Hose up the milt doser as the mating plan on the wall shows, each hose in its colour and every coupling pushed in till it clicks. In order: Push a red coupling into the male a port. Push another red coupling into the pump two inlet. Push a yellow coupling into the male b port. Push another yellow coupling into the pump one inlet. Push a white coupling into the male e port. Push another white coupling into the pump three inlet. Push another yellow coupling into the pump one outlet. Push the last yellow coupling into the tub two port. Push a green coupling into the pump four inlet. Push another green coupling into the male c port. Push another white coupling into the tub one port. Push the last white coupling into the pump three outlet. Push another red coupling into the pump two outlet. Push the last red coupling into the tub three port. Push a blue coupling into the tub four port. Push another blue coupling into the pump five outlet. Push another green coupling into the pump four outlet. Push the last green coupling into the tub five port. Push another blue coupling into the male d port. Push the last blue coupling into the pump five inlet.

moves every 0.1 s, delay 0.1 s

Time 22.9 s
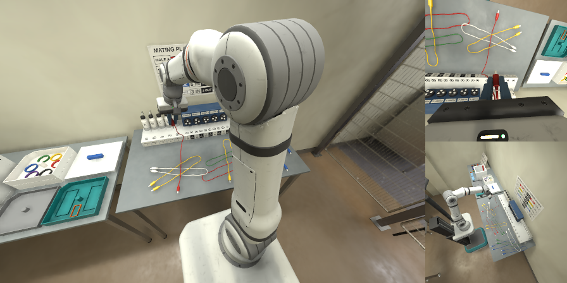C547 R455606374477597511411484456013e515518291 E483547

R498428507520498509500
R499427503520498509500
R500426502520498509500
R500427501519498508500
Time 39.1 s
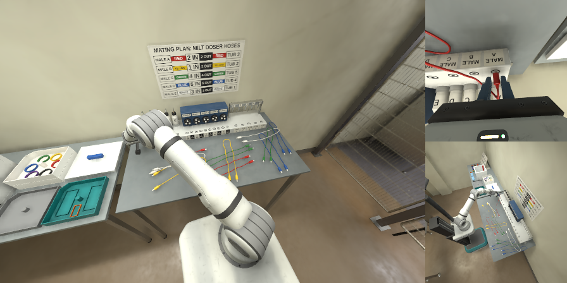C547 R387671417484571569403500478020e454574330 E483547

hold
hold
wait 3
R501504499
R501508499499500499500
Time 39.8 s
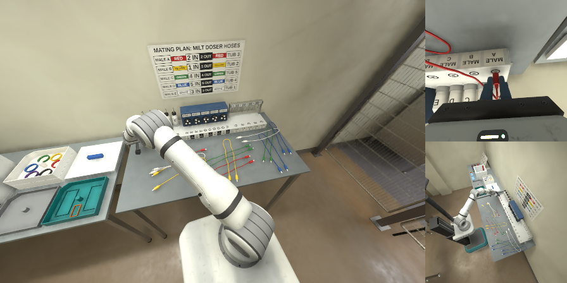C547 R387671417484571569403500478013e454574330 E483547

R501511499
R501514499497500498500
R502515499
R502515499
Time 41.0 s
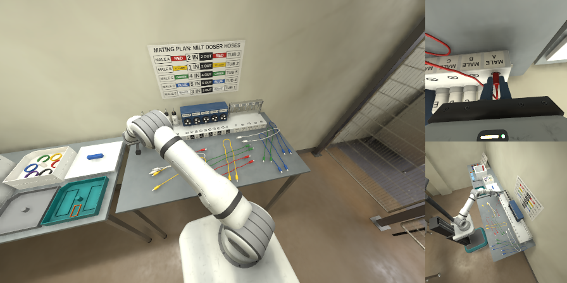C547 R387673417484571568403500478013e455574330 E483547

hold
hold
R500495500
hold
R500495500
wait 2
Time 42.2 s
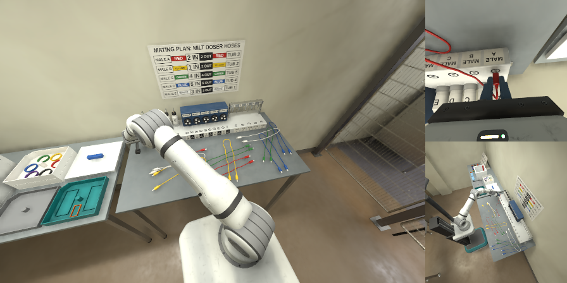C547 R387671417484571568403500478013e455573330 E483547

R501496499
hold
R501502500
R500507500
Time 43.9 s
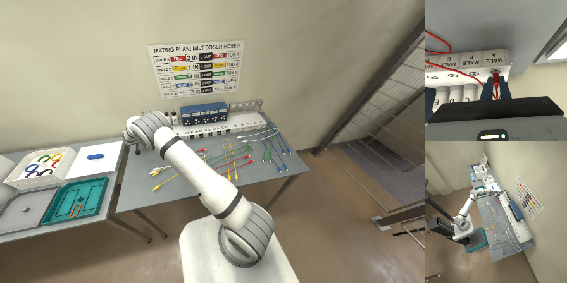C547 R387672418484570570403500478013e453575331 E483547

hold
R501511499497500499500
hold
hold
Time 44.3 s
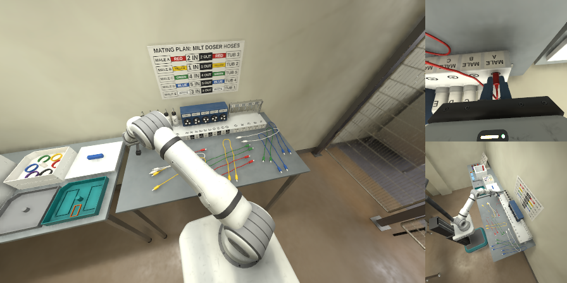C547 R387673417484570569403501477013e453575331 E483547

R501504499499500500500
R501497500500500501500
R500496500
hold
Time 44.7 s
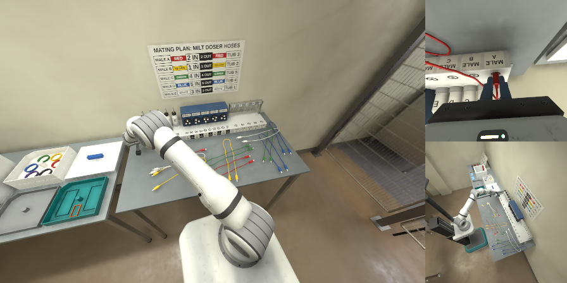C547 R387673417484570569403500477013e454574330 E483547

hold
R500499500
R500502500501500500510
R500502500501500500509
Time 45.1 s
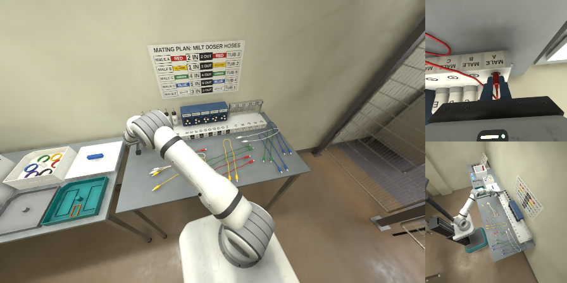C547 R387673417484571569403500477013e454574330 E483547

hold
hold
R501500498
R503491490
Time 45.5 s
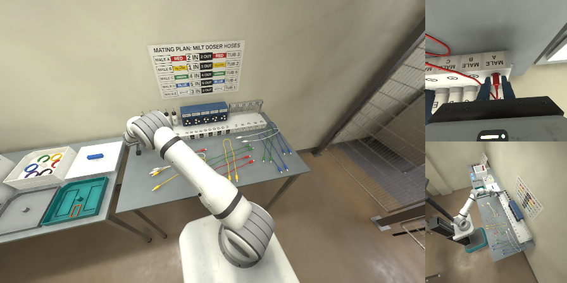C547 R387673417484570569403500477023e454575330 E483547

R504479481500500500506
R508462473500499500500
R513452469500498499500
R525452470501495493500
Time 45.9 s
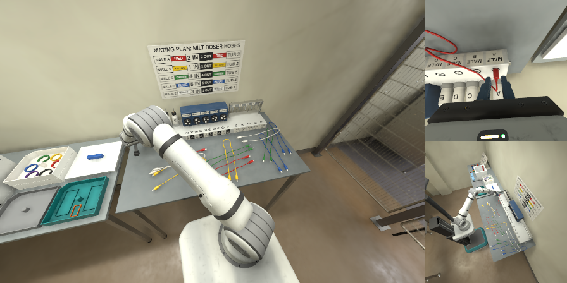C547 R389665410483570569403500477026e457566326 E483547

R535459473501491486500
R540472480502488477500
R540483487502485471500
R539493492500484468500
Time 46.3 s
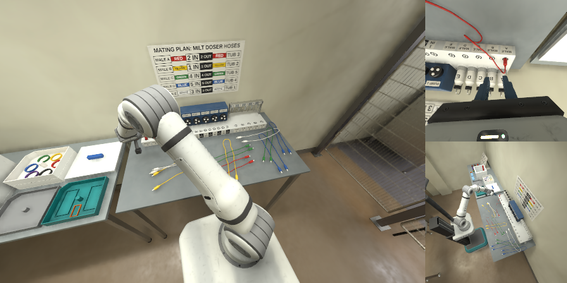C547 R401648400488571569408517465028e466547317 E483547

R540497495499484467500
R542500496497484467500
R542502496495484467500
R541504497493485468500
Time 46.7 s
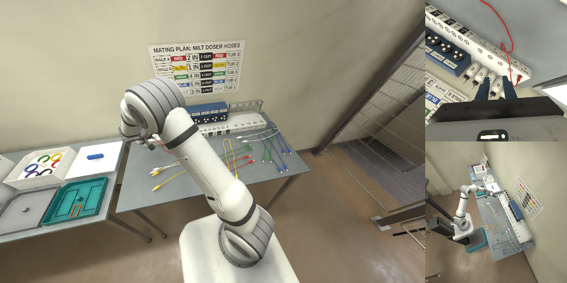C547 R418646397504573568435554446028e472542315 E483547

R542506498491485468500
R542508499489485469500
R542510499487486470500
R541511500485486470500
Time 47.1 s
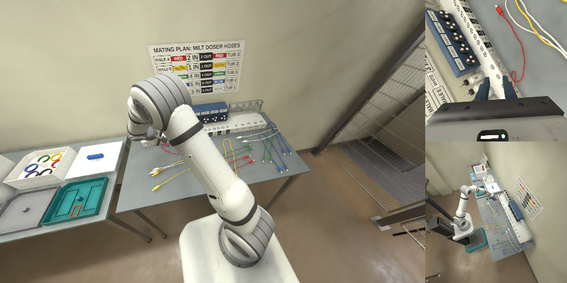C547 R435648396523575562478566428028e474541316 E483547

R541513500483486471500
R539516501481486473500
R539518501479487474500
R540522502477488475500
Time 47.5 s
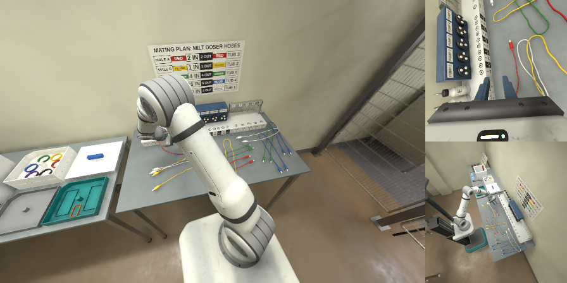C547 R452654396542575551518548414028e475544321 E483547

R542527502477490477500
R541535502480495483500
R536539502486499488500
R523534501492501493500
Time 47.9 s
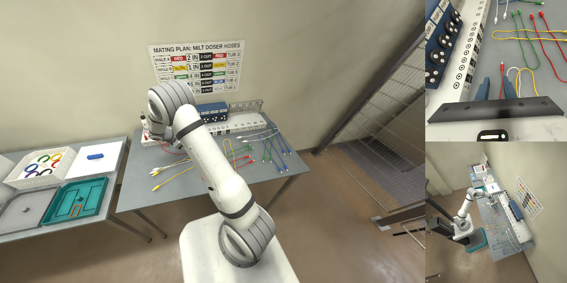C547 R467663397558573537540514409028e474552331 E483547

R511525500496501497500
R503513499498501499500
hold
hold
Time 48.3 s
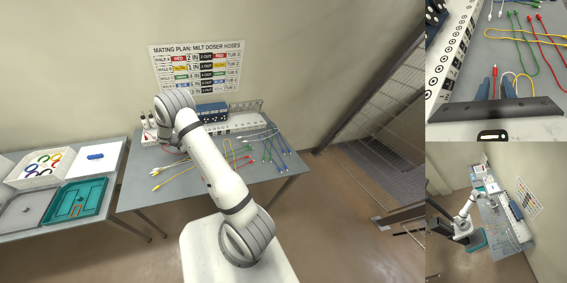C547 R475676397565571528539500408028e473560338 E483547

hold
hold
hold
R506501504500501500495
R513504508500503500500
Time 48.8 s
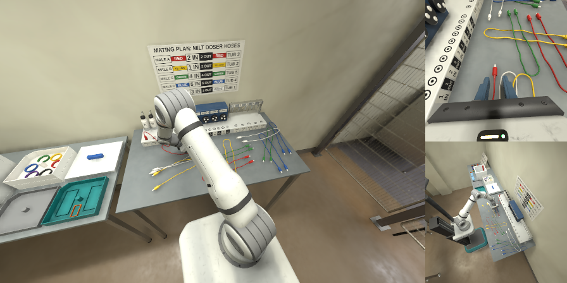C547 R475676397565571528539500408028e473560338 E483547

R519510511500505500500
R519515510500506500500
R515519508500505500500
R509520505501503500500
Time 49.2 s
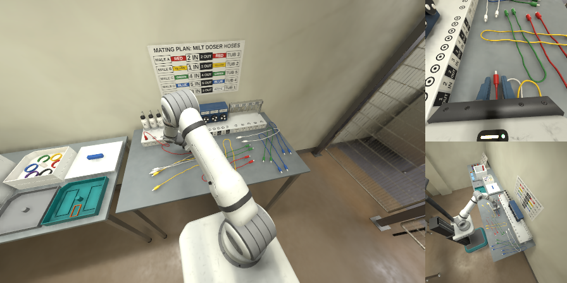C547 R483680401567571523532500405023e475563342 E483547

R504517502
R501511500500500500500
R500505500
R500502500
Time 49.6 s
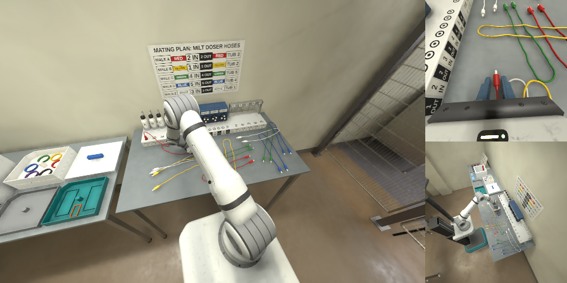C547 R484686402567571522531500405023e475568346 E483547

hold
R500501500500500500477
hold
hold
hold
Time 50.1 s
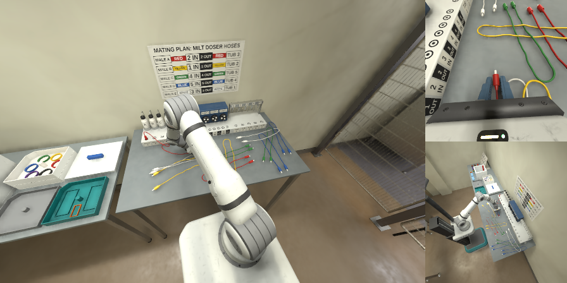C547 R484687402567571522531500405015e475569346 E483547

hold
hold
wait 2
R500487500502500502500
R500474501503502505500
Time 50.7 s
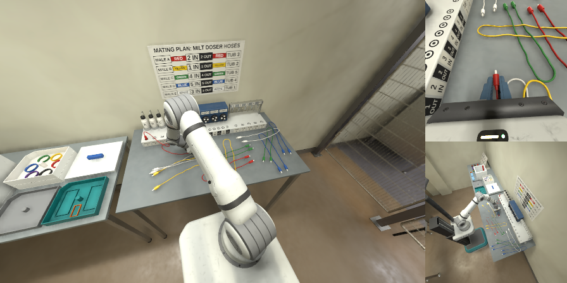C547 R484687402567571522531500405013e475569346 E483547

R500467501503508514500
R500471501502514522500
R499476503502518527500
R498480503503519529500
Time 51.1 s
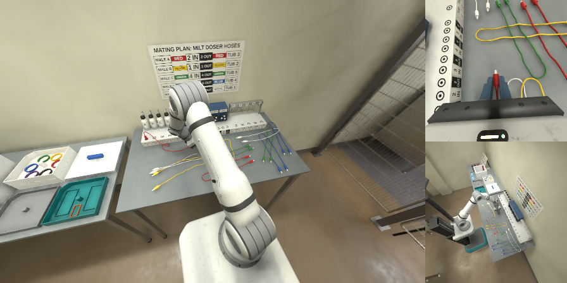C547 R484676403556581518520508402013e483556342 E483547

R497482503504519529500
R497484504505520529500
R497484506507521528500
R496484507508521527500
